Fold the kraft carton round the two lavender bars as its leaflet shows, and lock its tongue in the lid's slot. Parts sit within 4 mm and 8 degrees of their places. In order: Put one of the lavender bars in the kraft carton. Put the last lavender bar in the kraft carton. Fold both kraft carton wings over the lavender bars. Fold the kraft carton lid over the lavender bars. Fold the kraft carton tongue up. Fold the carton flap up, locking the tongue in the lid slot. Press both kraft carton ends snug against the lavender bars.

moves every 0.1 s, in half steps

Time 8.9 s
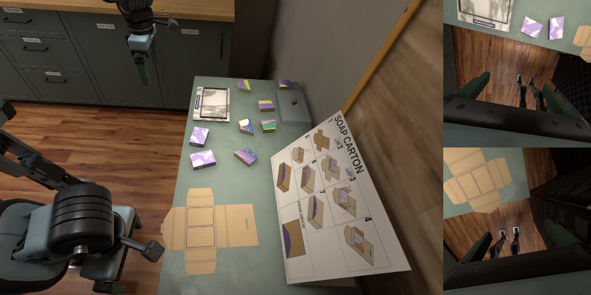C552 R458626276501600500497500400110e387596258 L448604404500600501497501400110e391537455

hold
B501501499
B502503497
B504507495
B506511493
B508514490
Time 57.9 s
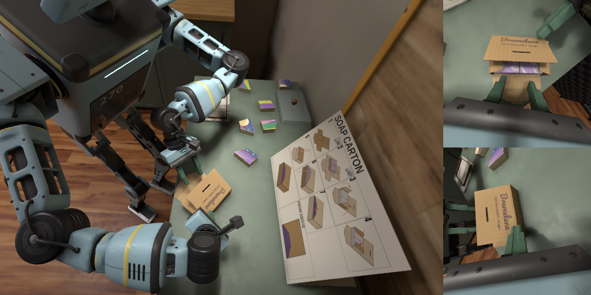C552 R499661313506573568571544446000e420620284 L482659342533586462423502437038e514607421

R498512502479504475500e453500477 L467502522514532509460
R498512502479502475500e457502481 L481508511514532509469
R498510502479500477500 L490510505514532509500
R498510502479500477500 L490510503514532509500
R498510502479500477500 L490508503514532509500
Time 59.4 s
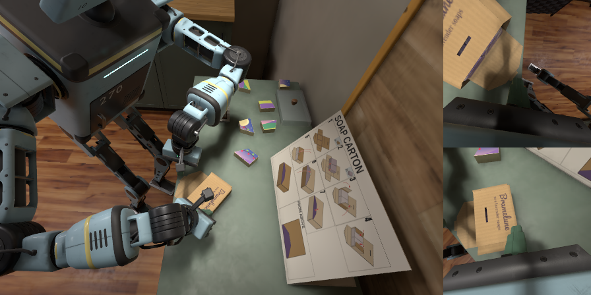C552 R499661313541581541578492438000e401619277 L471665349486599492404488524000e515604422

R500520502 L492508508514532507500
L491506510516532509500
L491506510516532509500
L494506508514532507500e487496479
L494506508512530507500e487496479
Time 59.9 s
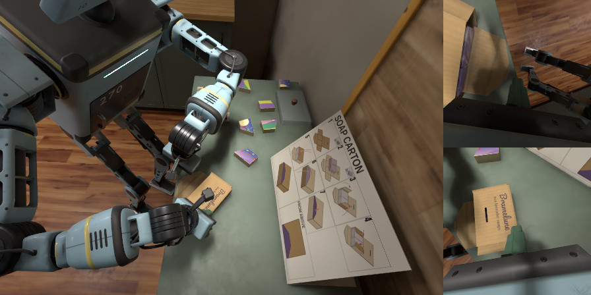C552 R499661313541581541578492438000e401619277 L469666352479597511417476550000e512604417

L498504504508518504500
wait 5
L502502498
hold
hold
hold
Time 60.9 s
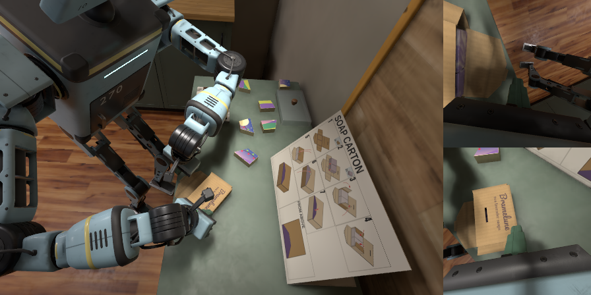C552 R499661313541581541578492438000e401620277 L468667352478597514420474553000e511605415

L504512496
L506524494
L506526494
L504520496
L502512498
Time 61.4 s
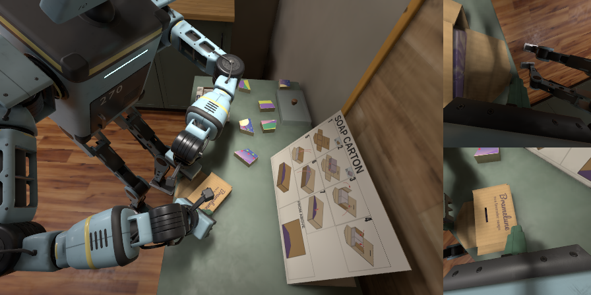C552 R499661313541581541578492438000e401620277 L469672351478597514420474553000e510607414

hold
hold
L504502496
L506502494
L508502492
L508502492498498500500
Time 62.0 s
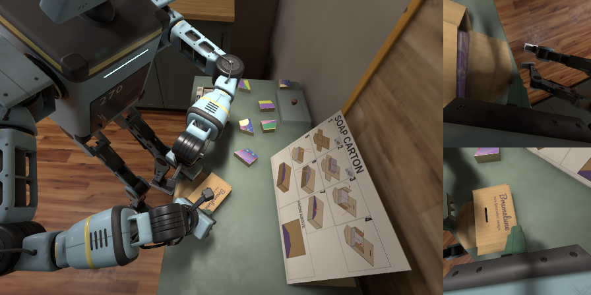C552 R499661313541581541578492438000e401620277 L470672351478597514420474553000e509607414

L506498494490496505500
L506496496481494513500
L506492496477492515500
L506492496475492517500
L508494494477496519500
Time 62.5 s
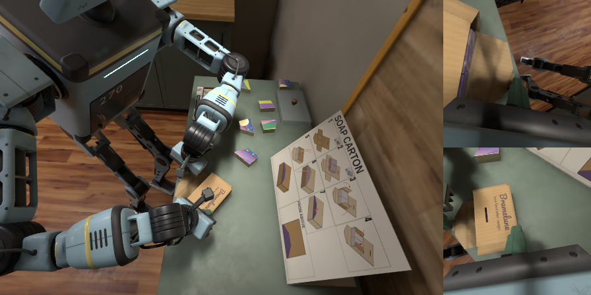C552 R499661313541581541578492438000e401620277 L470670350465594496420473554000e514611424

L508494494483502521500e512516535
L510494495499508522500
L510494495511510523500
L508496492513508519500
L509500490509504513500
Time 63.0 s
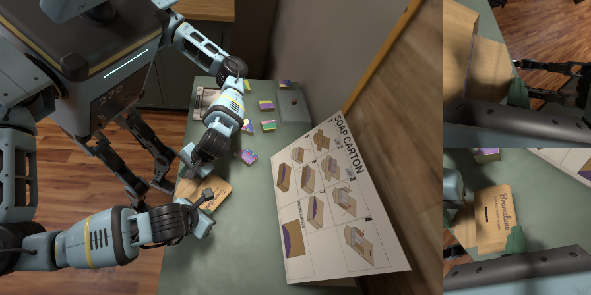C552 R499661313541581541578492438000e401620277 L471669350447585503431455558000e513615425

L509502490
L509504490500498498500
L506504494500496496500
L504504496498494498500
hold
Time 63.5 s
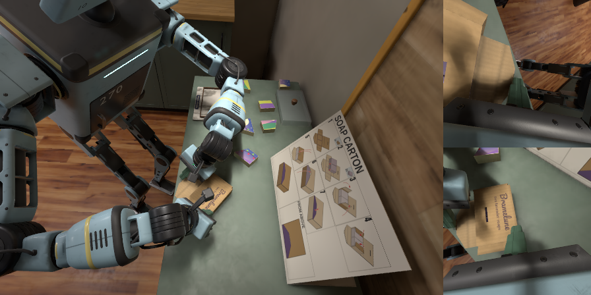C552 R499661313541581541578492438000e401620277 L472670349447585501430455555000e513615424

hold
L502500498
hold
L502500498496500500500
L502502500486494499500
L504504502478486499500
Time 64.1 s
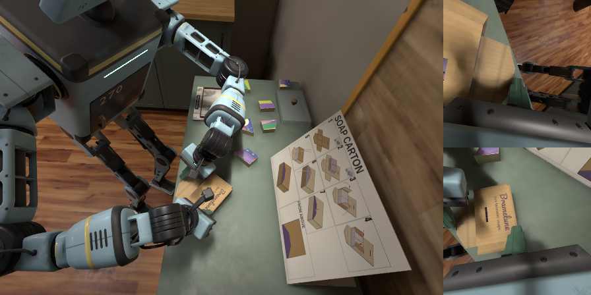C552 R499661313541581541578492438000e401620277 L472670349448585494428460556000e514616427

L506502498484480503500
L508500494498476506500
L506500492510484501500
L506502492521498491500e494474464
L506504494521510483500e489466447
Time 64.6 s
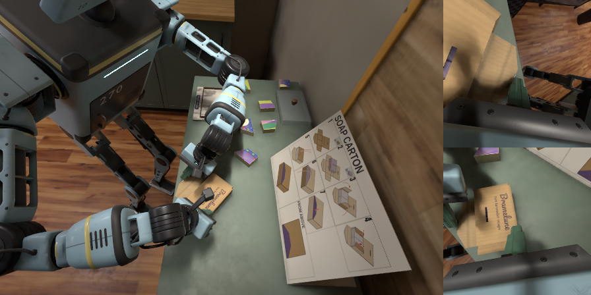C552 R499661313541581541578492438000e401620277 L473670349449586491421459546000e515616429

L504506496517516479500
L504506498516520475500
L502508498512520473500
L502506498508516472500
L502506500506514474500
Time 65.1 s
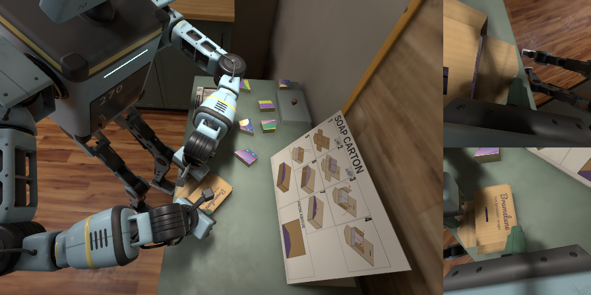C552 R499661313541581541578492438000e401619277 L473671349474596510421473555000e511608417

L502506500503508482500
L500502500501502490500
L496496502498500492500
L492490506496500494500
L490496507494498494500
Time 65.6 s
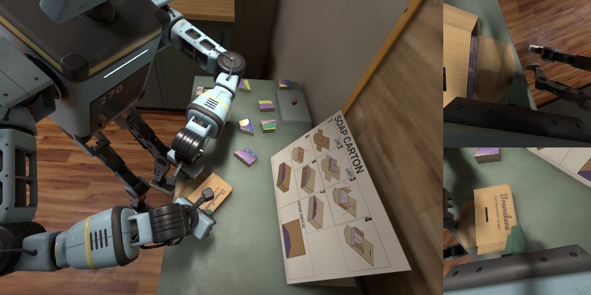C552 R499661313541581541578492438000e401619277 L472670350484598509420481556000e510605415

L492504506494496494500
L496504504
L500502502500498500500
hold
hold
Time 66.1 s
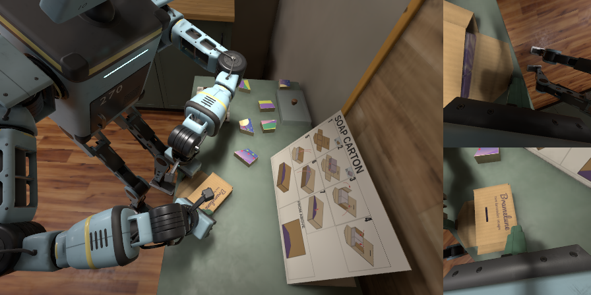C552 R499661313541581541578492438000e401619277 L471671350486599507418484555000e511605416

hold
hold
L504506498
L506512498500502500500
L506510496
L506502494e500494498
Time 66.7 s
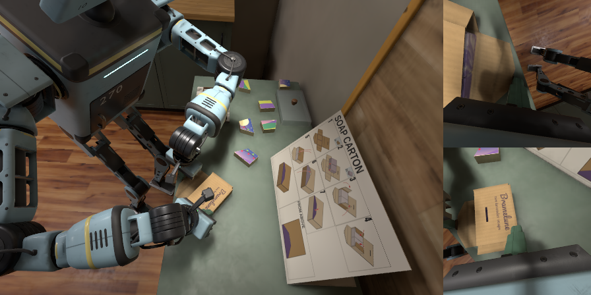C552 R499661313541581541578492438000e401619277 L472672350486599507419484556000e511605416

L508500494492498504500e511496515
L506496496482498507500
L506494496475496511500
L506490494471496512500
L506490494469496510500
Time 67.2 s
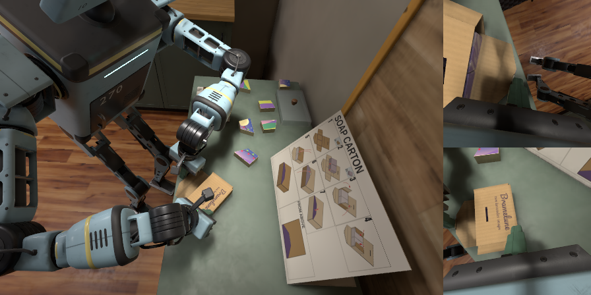C552 R499661313541581541578492438000e401620277 L472671350478597491419487557000e516607425

L508490492467496508500
L508492492468500504500
L511492491468506498500
L513492491475510490500
L513492491483510485500
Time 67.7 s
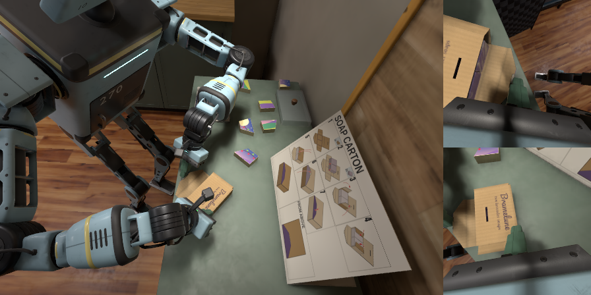C552 R499661313541581541578492438000e401620277 L473668349476591465421502561000e520611437

L515494489489506487500
L519496485492502492500
L521502481494500494500e500492494
L519508483
L515512489
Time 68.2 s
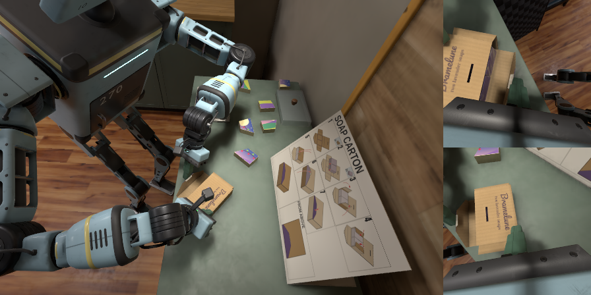C552 R499661313541581541578492438000e401620277 L476668346481590461424512564000e520609437

L510512493
L511496491
L513480489
L515474487
L519476485
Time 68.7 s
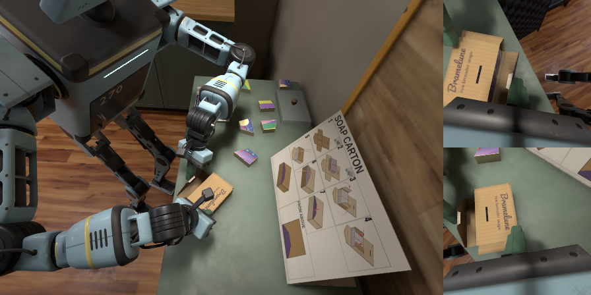C552 R499661313541581541578492438000e401620277 L479665344481590461424512564000e521608436

L521480481506498506500
L525484479509500511500
L525488477509500513500
L525492477509500513500
L521494481507500510500
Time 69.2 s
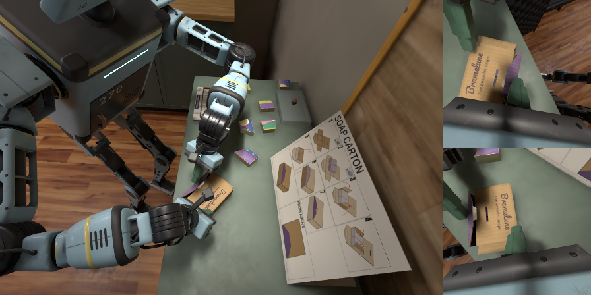C552 R499661313541581541578492438000e401620277 L485661340474591466423502564000e520606432

L517496485508500508500
L515496489506500506500
L511494491
L506496494
hold
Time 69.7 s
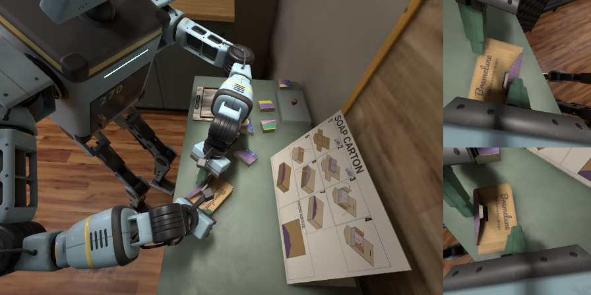C552 R499661313541581541578492438000e401620277 L488659337469590471423494564000e518606429

hold
L506500498
L508498498500502500500
L508500496
L506502496
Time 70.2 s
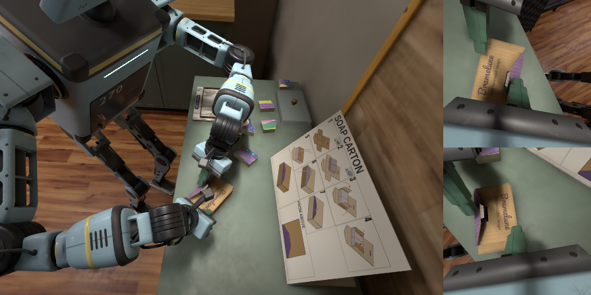C552 R499661313541581541578492438000e401620277 L490659336469590471424494565000e518605429

L504502496
hold
L502500498
hold
hold
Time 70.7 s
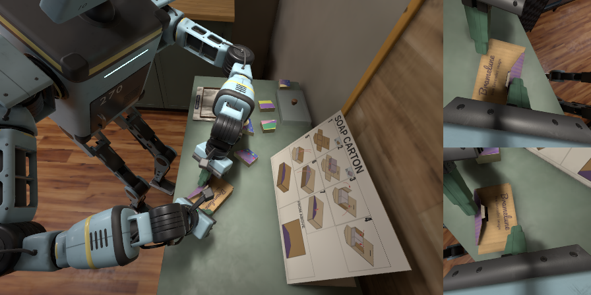C552 R499661313541581541578492438000e401620277 L490659336469590471424494564000e518605428

L500506500
L498512502
L498512500
L502508498
L502506498e502494500
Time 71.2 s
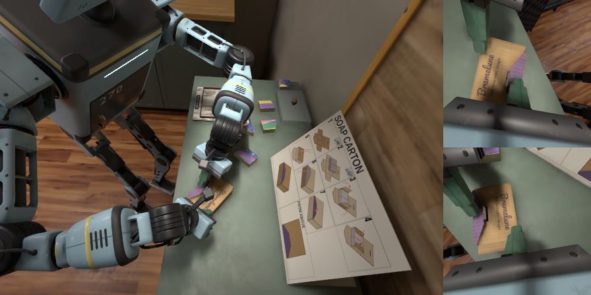C552 R499661313541581541578492438000e401620277 L490660336469590471424494564000e518606429

hold
hold
hold
hold
L502504498
L502506498
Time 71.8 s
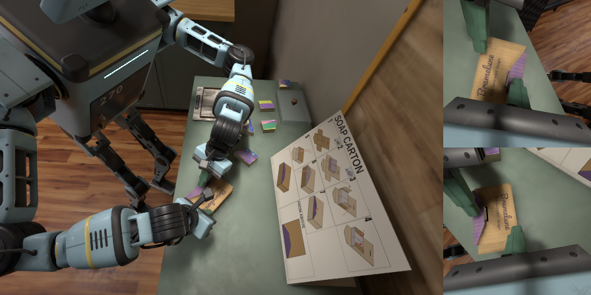C552 R499661313541581541578492438000e401620277 L490661336469590471424495564000e518605428

L502508498
L502508496
L502506496
L502506498
L502506498
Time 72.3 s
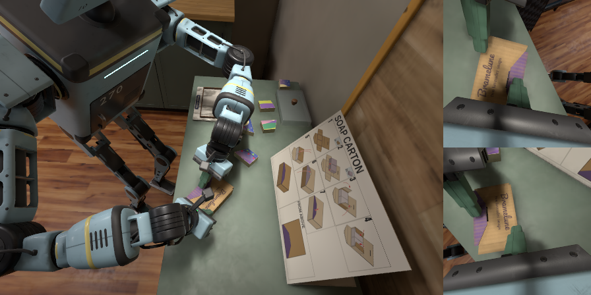C552 R499661313541581541578492439000e401620277 L490662336469590471424494564000e518606428

L504506496
L502500496
L502490498
L502478498
L502476498
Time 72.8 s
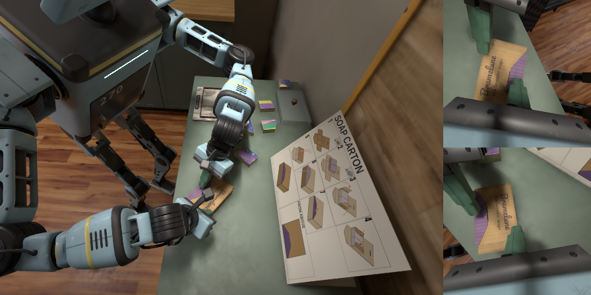C552 R499661313541581541578492438000e401620277 L490659336469590471424494564000e518605428

L500486500
hold
hold
hold
R486502493491500516500 L533504520507500488500
R471488484480500529500 L564508544513500479500
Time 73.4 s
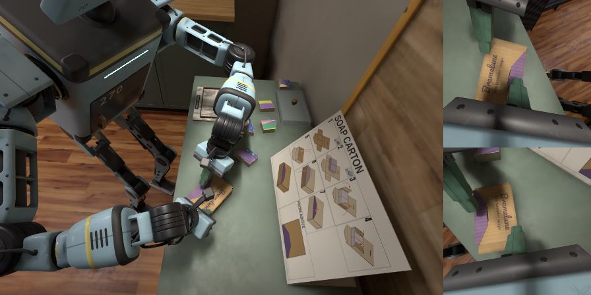C552 R498661313537584540579494439000e402619277 L493658337472592473424496564000e519603429

R461486480476500531500 L575508555515498477500
R451494481476500529500e511466491 L571510552515498477500e515470525
R447504481476500531500 L565516548516500475500
R455510483476500531500 L552524537516500475500
R474528494476500531500 L527534516513500479500
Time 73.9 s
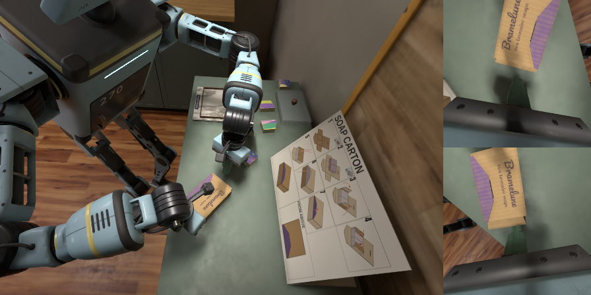C552 R485661308511598518579503439000e406611275 L511662351494599487423504564000e522597434

R496542506478500527500 L500536494511500485500
R507532512487500517500 L489524485507500490500
R513510515 L487506483
R511502517 L487500485
R511500515 L489500487
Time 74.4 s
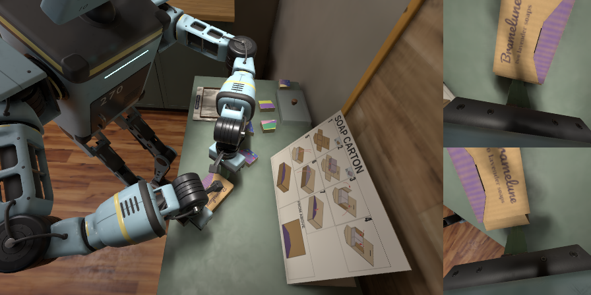C552 R486666311498600508578507438000e415613279 L510667348502600492424507564000e519598428

R509500511 L491500489
R509500511 L491498489
R506500508 L492498492
R504500504 L494500496
R502500502 L496500498
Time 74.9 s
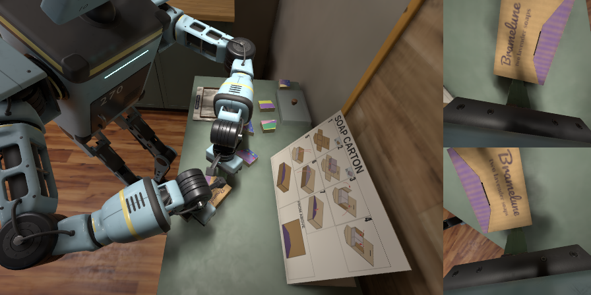C552 R488666313498600508578507438000e418613280 L508667346502600492424507564000e518598426

R502500502 L498500498
hold
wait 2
R496500496 L504500504
R489494489 L509494513
R475464482 L512464527e516474529
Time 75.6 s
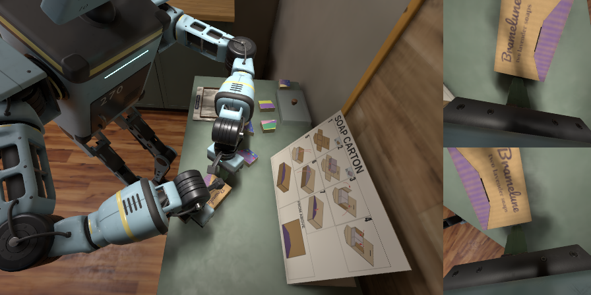C552 R486665311498600508578507438000e416613279 L509665348502600492424507564000e519598427

R465428484500500500540 L510430539500500500540e522454539
R463410490500500500540 L504410540500500500540e520448539
R466406496500500502540 L496406536500500502540e516450537
R468404498500500502540 L494404530500500502540e510452529
R472408498500500500540 L494408526502500500540e506452526
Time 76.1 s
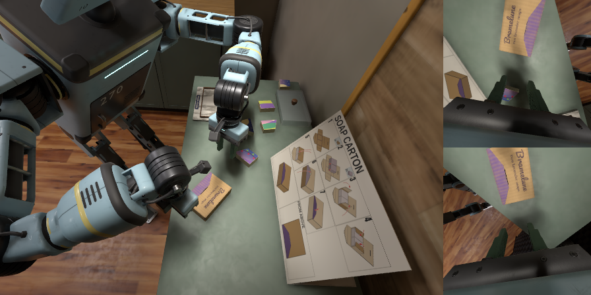C552 R477639309498600508578506438049e410603274 L509640357502600491424507564049e524585437

R484444499500500500540 L495444516502500500540
R494482500502500502540 L498482506500500500540
R500500500502500502539 L502500500500500500539
hold
hold
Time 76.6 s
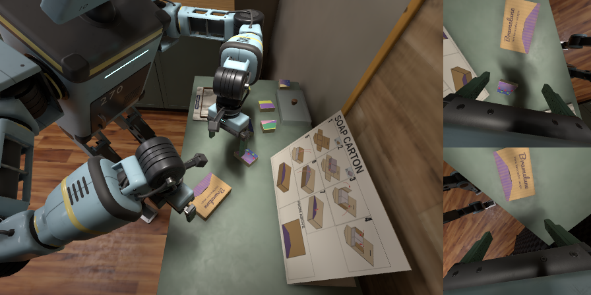C552 R475635309498600509578507438110e409600273 L509635359502600491424507564110e524581439

hold
hold
R500500500 L498500500
hold
hold
hold
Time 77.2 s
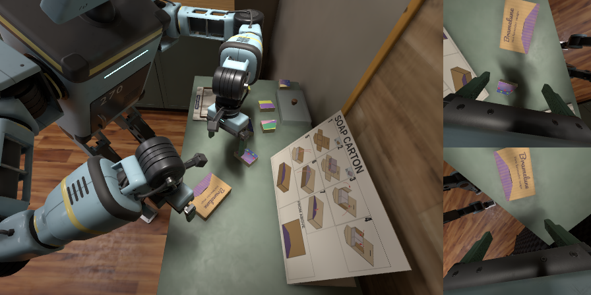C552 R475635309498600509578507438110e409600273 L509635359502600491424507564110e524581439

hold
hold
hold
hold
hold
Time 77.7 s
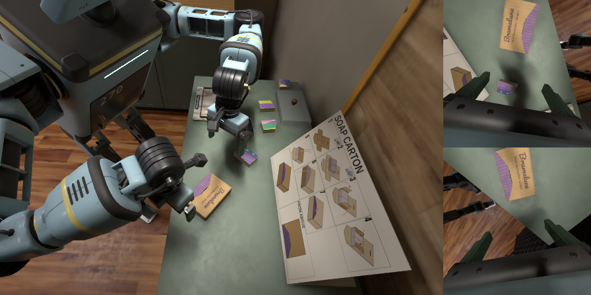C552 R475635309498600509578507438110e409600273 L509635359502600491424507564110e524581439

hold
